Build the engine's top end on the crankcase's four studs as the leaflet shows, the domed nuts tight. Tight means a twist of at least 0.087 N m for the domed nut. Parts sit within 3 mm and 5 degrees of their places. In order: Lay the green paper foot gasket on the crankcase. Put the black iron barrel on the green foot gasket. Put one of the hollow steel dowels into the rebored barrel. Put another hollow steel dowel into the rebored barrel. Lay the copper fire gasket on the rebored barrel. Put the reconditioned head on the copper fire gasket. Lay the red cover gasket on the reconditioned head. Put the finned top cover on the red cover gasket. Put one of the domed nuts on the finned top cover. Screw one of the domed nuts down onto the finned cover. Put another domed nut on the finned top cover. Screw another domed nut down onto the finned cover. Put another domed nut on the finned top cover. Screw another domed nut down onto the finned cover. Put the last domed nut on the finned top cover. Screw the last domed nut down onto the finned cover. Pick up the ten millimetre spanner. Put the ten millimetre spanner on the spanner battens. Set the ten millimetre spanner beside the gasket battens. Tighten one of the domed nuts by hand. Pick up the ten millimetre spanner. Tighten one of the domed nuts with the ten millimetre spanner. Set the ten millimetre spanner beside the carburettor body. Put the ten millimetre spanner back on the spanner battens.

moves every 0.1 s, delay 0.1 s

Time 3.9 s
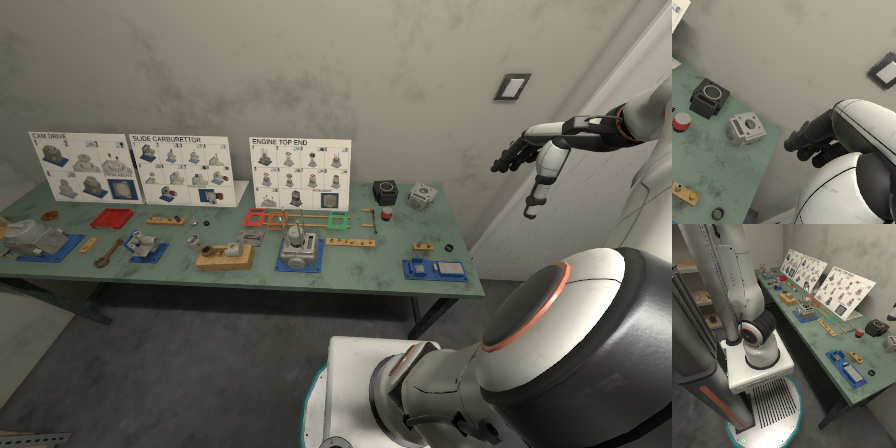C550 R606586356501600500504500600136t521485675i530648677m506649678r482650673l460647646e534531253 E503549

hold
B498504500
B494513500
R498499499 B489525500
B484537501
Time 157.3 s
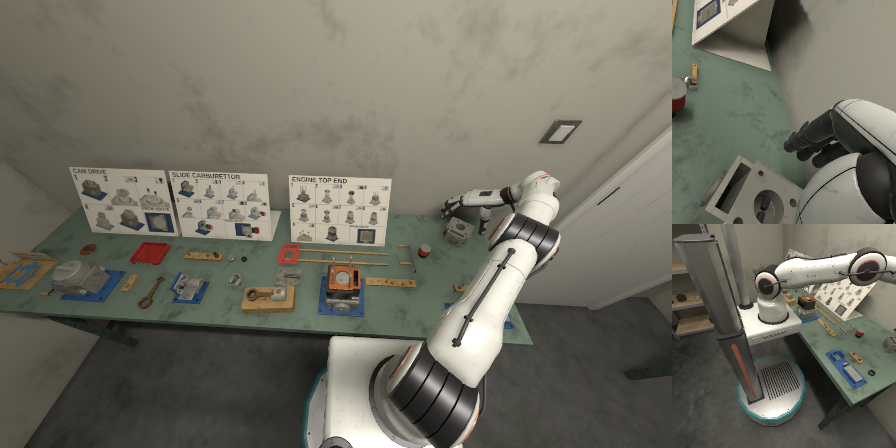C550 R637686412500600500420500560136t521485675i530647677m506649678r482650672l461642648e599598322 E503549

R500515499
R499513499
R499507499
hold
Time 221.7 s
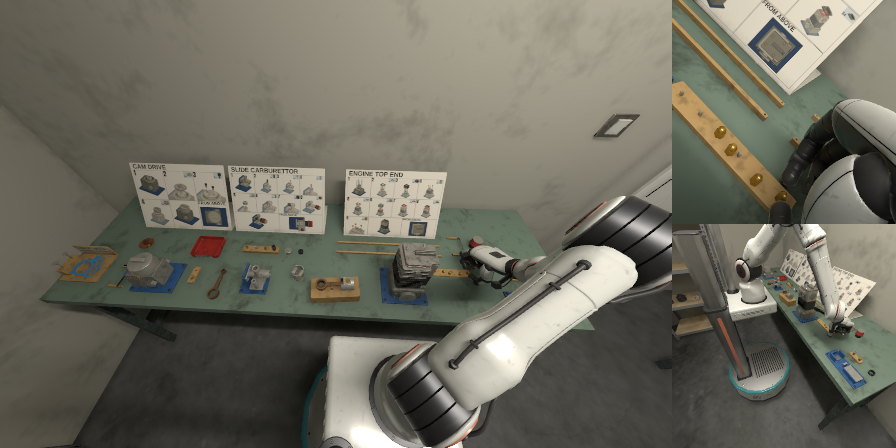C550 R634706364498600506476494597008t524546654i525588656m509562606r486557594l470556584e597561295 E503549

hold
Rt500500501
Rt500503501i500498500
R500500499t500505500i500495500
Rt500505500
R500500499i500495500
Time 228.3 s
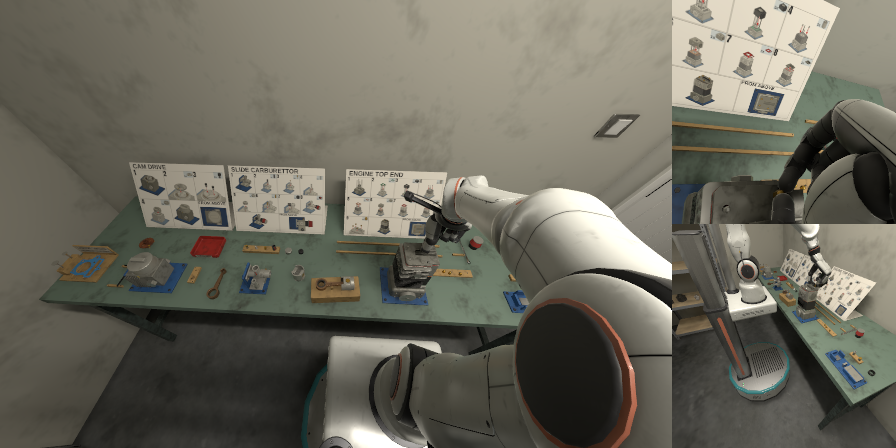C550 R572649356486598483558522579000t524554654i526579657m510564590r486561580l469560572e538531251 E503549

R499501497499529499500
R499501497500530498500
R498500497501531495500
R498501497501532493500
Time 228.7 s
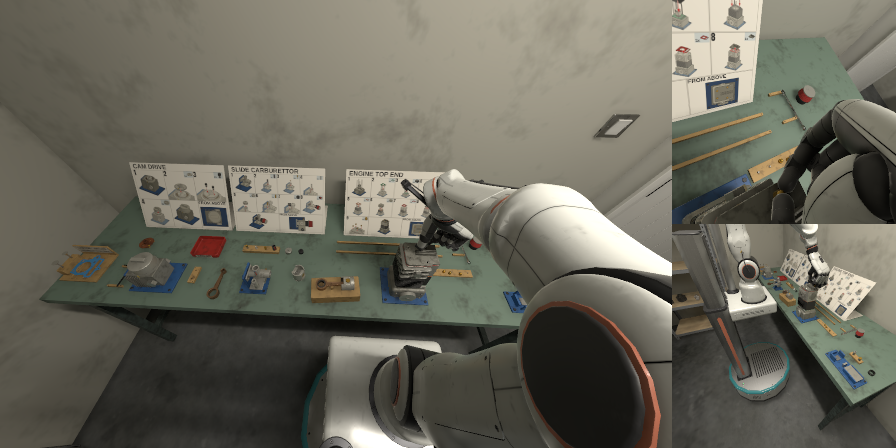C550 R572649355482598492586520546000t524554654i527579657m510564590r486561580l469560572e539531252 E503549

R497502498501532489500
R496502498501532485500
R496502499499533482500
R497502501496534481500
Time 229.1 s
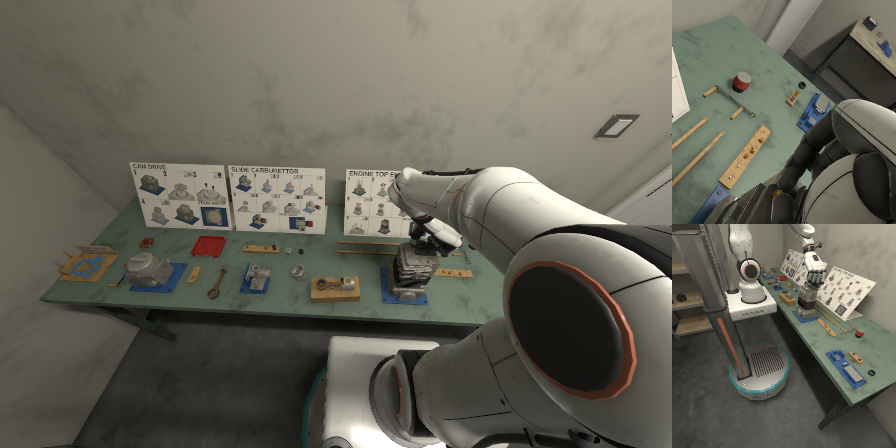C550 R571649355498600501600502500000t524554654i527578657m510564590r486561580l469560572e541530260 E503549

R497502502495535481500
R498501503493537484500
R499501503493539489500
R500502503494542493500
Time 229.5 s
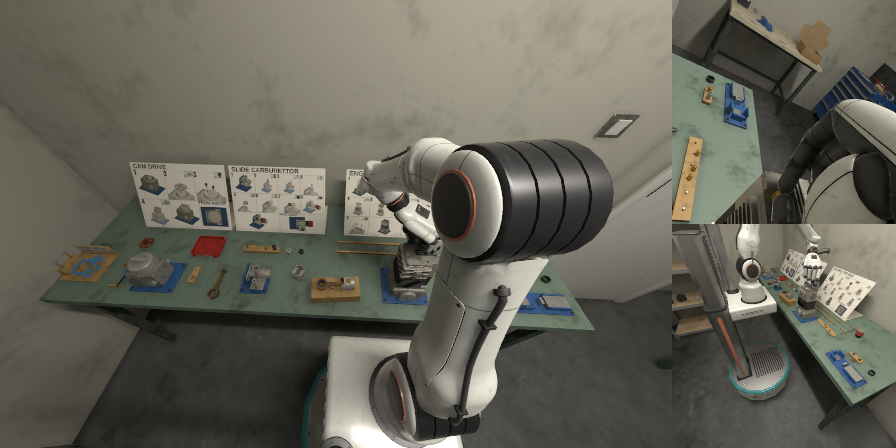C550 R571649355521597488583476450000t524554654i527578657m510564590r486561580l469560572e538535287 E503549

R501502503496547497500
R503502502498551499500
R504502502499552500500
R504502501500553501500
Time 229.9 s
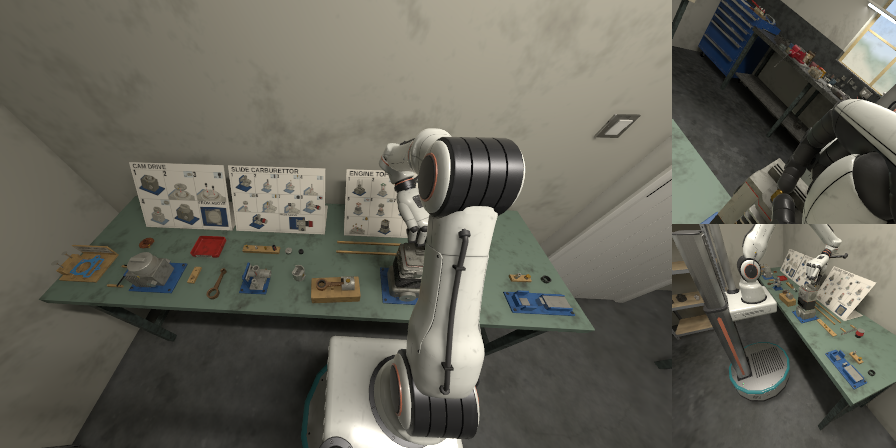C550 R570649355510595472529470409000t524554654i527578657m510564590r486561580l469560572e543546310 E503549

R504502500500553501500
R504501500500552501500
R505501499500551501500t503509497m500500499
R504501498501548500500
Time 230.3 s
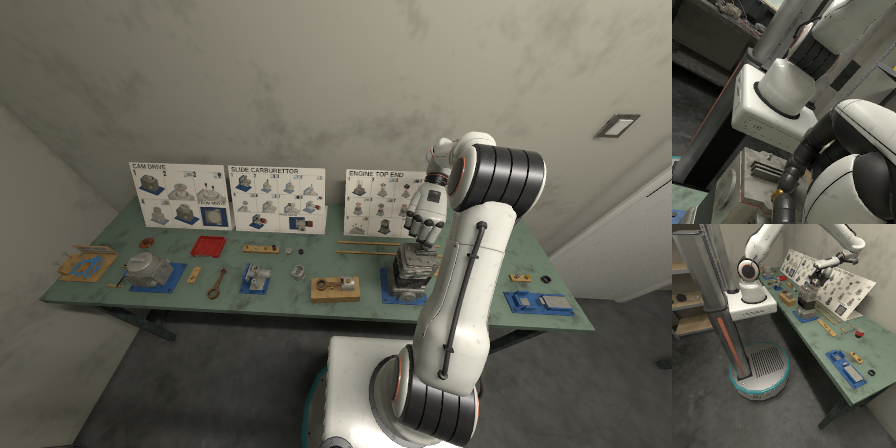C550 R569649357487595473457470415000t524554653i527578657m510564590r486561580l469560572e557553316 E503549

R503501497504542497500
R502501496507536494500
R501501496506524495500
hold
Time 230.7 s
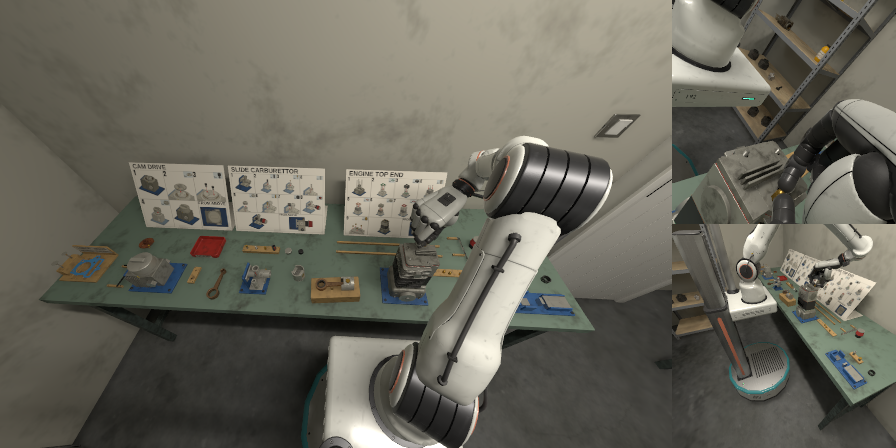C550 R570649358481598488415478452000t524553654i527578656m510564589r486561580l469560572e565548306 E503549

hold
hold
R501499497t502505498i501494497
R501497497t500501500i500499500
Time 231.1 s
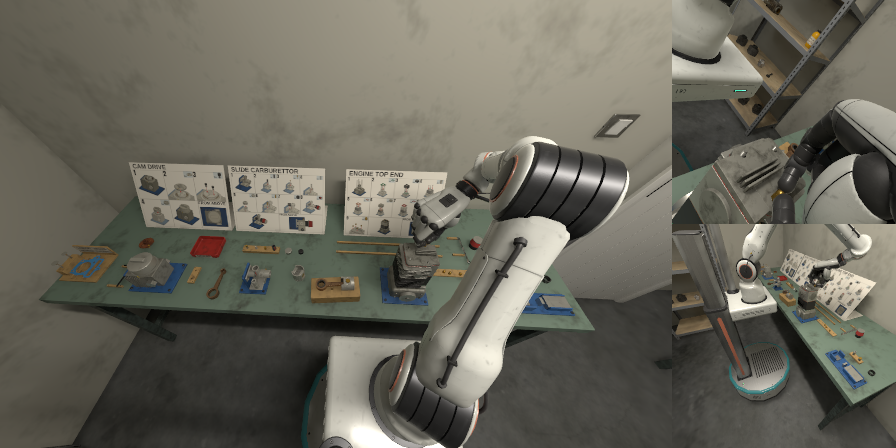C550 R570649358481598490413479455000t524553654i527578656m510564589r486561580l469560572e565546303 E503549

R501495497500499501500t500499500i500501500
R501493498499496501500t500498500i500502500
R500495499498484503500t500497500i500503500
R498498500496472506500t500496500i499506500m500499506r500499502l501497503
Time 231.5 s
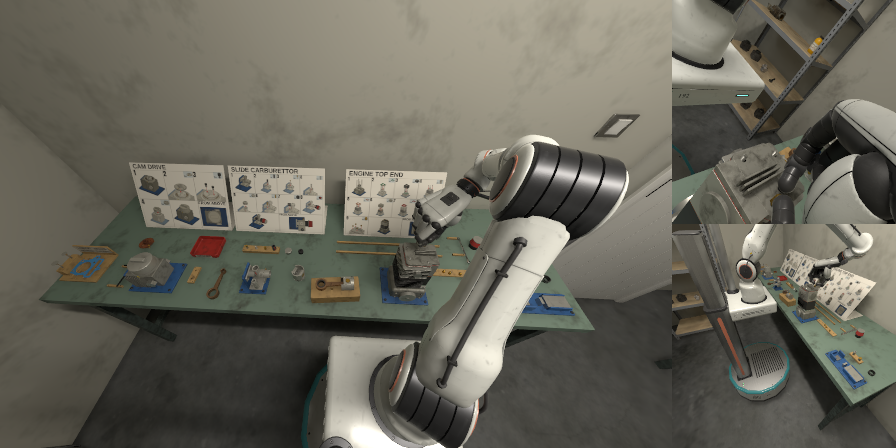C550 R570647357481597489416478450000t524552654i527579657m510564589r486561580l469560572e565546303 E503549

R498500501495464505500m500499508r500497509l500498504
R497500500496459502500t501498500m499499508r500499507l501497508
R496500499498456500500m499500509r500499504l500500505
R496500498499451499500m500500503r500500503l501500503
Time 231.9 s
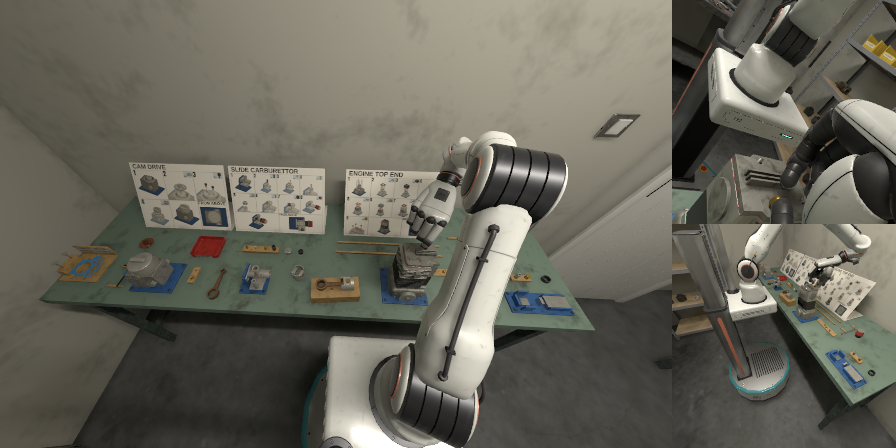C550 R570646356485596475456471415004t524549654i526584657m509563597r486559587l469556578e561552313 E503549

R497500497499446499500m500500503l501500502
R497499497499444498500m500500503r500501504l501500502
R498499496499444498500r500500503l500500502
R499499496499444499500m500500503r500500503l500500502
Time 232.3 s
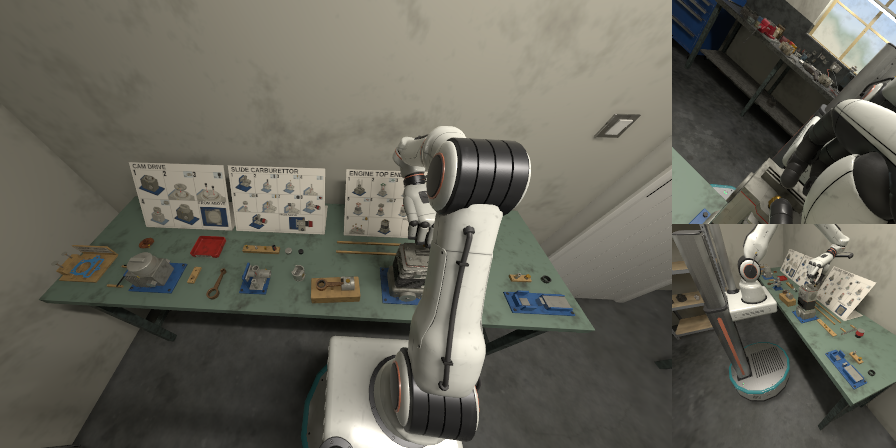C550 R570647355509596472530471409004t525548654i526585657m509562602r486559590l470557581e546548312 E503549

R500498496500445500500m500500502
R501498497504453504500m500500502r500499502l501499502
R502499497507461510500
R503500497507465514500
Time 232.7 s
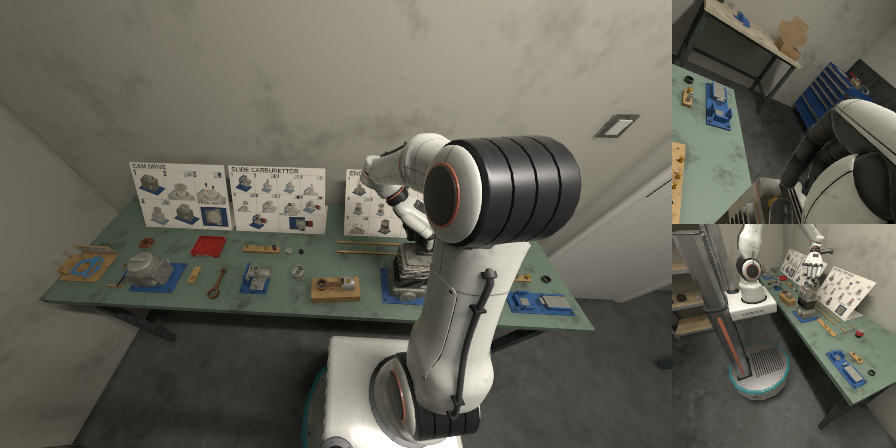C550 R572647355521597487585476454004t525548654i526585657m509562605r486558593l470556584e538537292 E503549

R503499497505465518500
R503499498504464521500
R504498499502465520500
R504497500500468516500
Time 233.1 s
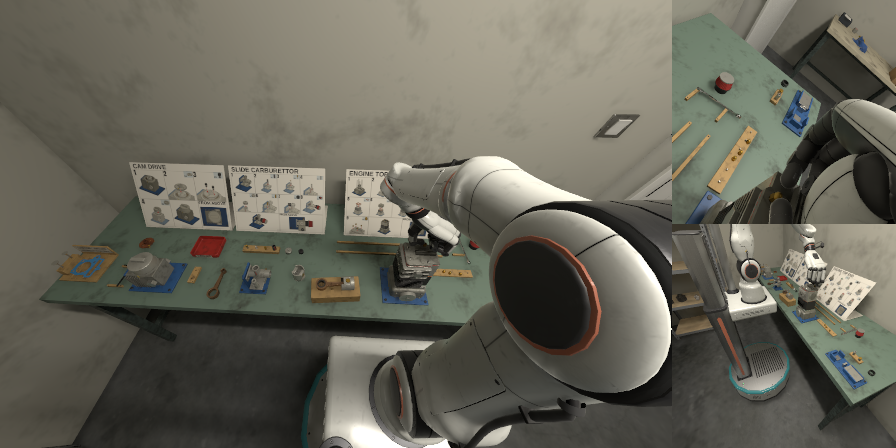C550 R571647355496600498600504504004t525548654i526585657m509562605r486557593l470556584e541530264 E503549

R503497501499471513500
R502498501499471511500
R502498502500470506500
R501498502501468502500
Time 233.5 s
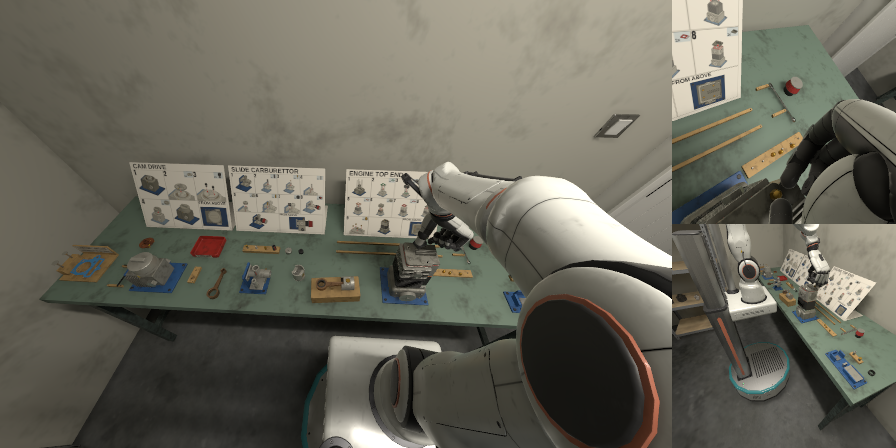C550 R572647355481598489586522546004t525548654i526585657m509562605r486557593l470556584e540530253 E503549

R500499501501468500500
R500499501502470500500
R500499502502472500500
R500499501501473501500
